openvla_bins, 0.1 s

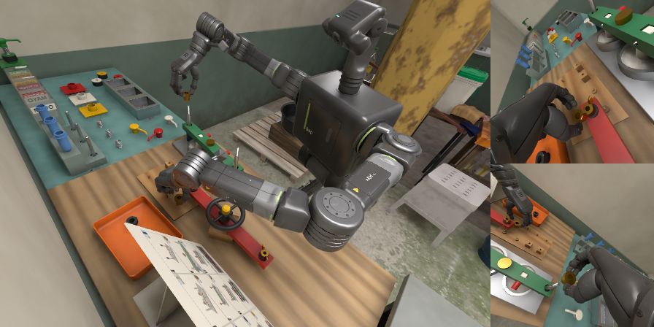R -208 -252 802, -13 74 66, -75 36 -56, 22, tips 15 27 124, 24 64 125, 5 64 126, -10 43 56, -22 42 51. L -203 93 692, -12 74 66, 72 53 -45, 35, tips 15 -21 124, 24 -71 125, 7 -72 125, -10 -41 65, -21 -39 60. Base. Camera 605, 13 -74 -67

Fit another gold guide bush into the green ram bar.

128 130 130 127 128 128 18 127 128 128 128 128 128 128 128 128 128 128 128 128 128 128 128 130 130 128 128 128 73 128 128 128 128 128 128 128 129 128 128 128 128 128 128 128 128 128 128
